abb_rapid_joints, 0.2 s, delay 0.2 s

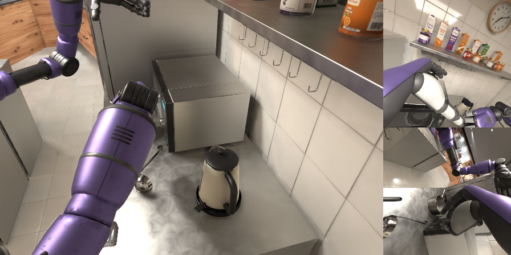R joints 98 26 -75 90 -62 57 112, 754 71 261, 36 38 -85, -50 85 17, 19, tips 26 59 217, 43 106 220, 10 103 219, -17 72 109, -38 69 102. L joints 82 49 -14 103 84 -86 71, 732 364 617, 21 -85 -49, -98 -16 -14, 168, tips 26 18 216, 37 -182 218, 7 -183 219, -22 -184 213, -49 -181 180. Torso joints 398. Camera 728 -747 829, 20 78 -59, 97 -25 0
T_ROB_R: MoveAbsJ [98.3,26.4,-74.9,90.1,-61.6,57.3,112.1], vmax, fine, tool0;
T_ROB_R: g_MoveTo 19.4;
T_ROB_R: Set_thumb [25.5,59.1,216.7];
T_ROB_R: Set_index [42.6,106.0,219.8];
T_ROB_R: Set_middle [10.2,103.3,218.7];
T_ROB_R: Set_ring [-16.7,71.7,108.8];
T_ROB_R: Set_little [-38.1,68.5,101.9];
T_ROB_L: MoveAbsJ [82.4,49.0,-13.6,102.8,83.8,-85.6,71.1], vmax, fine, tool0;
T_ROB_L: g_MoveTo 168.0;
T_ROB_L: Set_thumb [26.2,18.5,216.2];
T_ROB_L: Set_index [36.9,-182.3,218.3];
T_ROB_L: Set_middle [7.0,-182.9,219.3];
T_ROB_L: Set_ring [-21.9,-183.9,212.8];
T_ROB_L: Set_little [-49.1,-180.8,180.0];
Set_torso [398.3];

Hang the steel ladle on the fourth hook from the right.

T_ROB_R: MoveAbsJ [99.5,17.4,-78.5,78.7,-57.2,72.9,106.3], vmax, fine, tool0;
T_ROB_R: g_MoveTo 23.0;
T_ROB_R: Set_thumb [25.6,58.0,217.2];
T_ROB_R: Set_index [42.2,106.7,219.9];
T_ROB_R: Set_middle [10.9,106.7,219.3];
T_ROB_R: Set_ring [-17.4,71.4,115.0];
T_ROB_R: Set_little [-36.8,68.6,104.4];
T_ROB_L: MoveAbsJ [82.4,49.1,-13.5,102.7,83.9,-85.6,71.0], vmax, fine, tool0;
